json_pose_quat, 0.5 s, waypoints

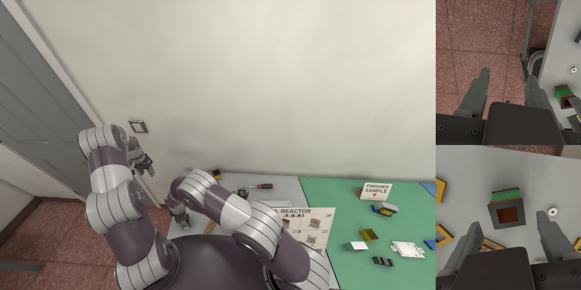R 273 202 102, 0 0 -100, 95 30 0, 76. L 445 422 230, 0 0 -100, -9 -100 0, 50. Base. Camera 23 8 905, 70 4 -71, 6 -100 0
{"right": {"position": [0.273, 0.202, 0.102], "rotation": [0.001, 0.590, 0.808, 0.000], "gripper": 0.076}, "left": {"position": [0.445, 0.422, 0.230], "rotation": [0.001, 0.999, -0.045, -0.001], "gripper": 0.050}, "base": [0.000, 0.000, 0.000]}

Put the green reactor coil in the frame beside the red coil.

{"right": {"position": [0.273, 0.202, 0.050], "rotation": [0.001, 0.590, 0.808, 0.001]}, "left": {"position": [0.444, 0.422, 0.230]}}
